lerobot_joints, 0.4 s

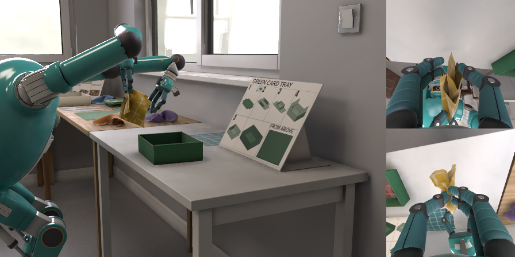R joints 146 47 -74 98 112 -98 -4, 460 -1 213, 6 0 -100, 2 100 0, 0, tips 0 -9 145, 12 4 145, -12 3 147. L joints 133 24 -85 28 -53 116 -40, 566 11 124, -53 -13 -84, 20 -98 3, 25, tips 0 22 145, 12 -20 146, -12 -21 146. Torso joints 272. Base. Camera 26 -1835 365, 36 92 -17, 93 -37 -1
{"right_j1.pos": 145.5, "right_j2.pos": 47.3, "right_j3.pos": -74.5, "right_j4.pos": 97.6, "right_j5.pos": 112.2, "right_j6.pos": -98.0, "right_j7.pos": -4.1, "right_grip.pos": 0, "right_thumb_x.pos": 0.0, "right_thumb_y.pos": -9.5, "right_thumb_z.pos": 145.4, "right_index_x.pos": 11.5, "right_index_y.pos": 3.8, "right_index_z.pos": 145.2, "right_middle_x.pos": -11.5, "right_middle_y.pos": 3.3, "right_middle_z.pos": 147.0, "left_j1.pos": 132.9, "left_j2.pos": 24.2, "left_j3.pos": -84.5, "left_j4.pos": 28.0, "left_j5.pos": -53.2, "left_j6.pos": 115.7, "left_j7.pos": -39.6, "left_grip.pos": 20, "left_thumb_x.pos": 0.0, "left_thumb_y.pos": 21.6, "left_thumb_z.pos": 145.0, "left_index_x.pos": 11.5, "left_index_y.pos": -20.3, "left_index_z.pos": 146.4, "left_middle_x.pos": -11.5, "left_middle_y.pos": -21.2, "left_middle_z.pos": 146.2, "t1.pos": 272.5, "forward.pos": 0.0, "left.pos": 0.0, "turn_left.pos": 0.0}

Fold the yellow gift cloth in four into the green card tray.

{"right_j1.pos": 145.5, "right_j2.pos": 47.2, "right_j3.pos": -74.5, "right_j4.pos": 97.5, "right_j5.pos": 112.2, "right_j6.pos": -98.0, "right_j7.pos": -4.1, "right_grip.pos": 0, "right_thumb_x.pos": 0.0, "right_thumb_y.pos": 2.4, "right_thumb_z.pos": 139.9, "right_index_x.pos": 11.5, "right_index_y.pos": -2.5, "right_index_z.pos": 142.3, "right_middle_x.pos": -11.5, "right_middle_y.pos": -7.7, "right_middle_z.pos": 142.0, "left_j1.pos": 130.6, "left_j2.pos": 29.2, "left_j3.pos": -86.7, "left_j4.pos": 34.4, "left_j5.pos": -43.8, "left_j6.pos": 111.5, "left_j7.pos": -29.9, "left_grip.pos": 22, "left_thumb_x.pos": 0.0, "left_thumb_y.pos": 22.6, "left_thumb_z.pos": 145.2, "left_index_x.pos": 11.5, "left_index_y.pos": -21.5, "left_index_z.pos": 146.7, "left_middle_x.pos": -11.5, "left_middle_y.pos": -21.8, "left_middle_z.pos": 146.5, "t1.pos": 272.4, "forward.pos": 0.0, "left.pos": -0.1, "turn_left.pos": 0.0}
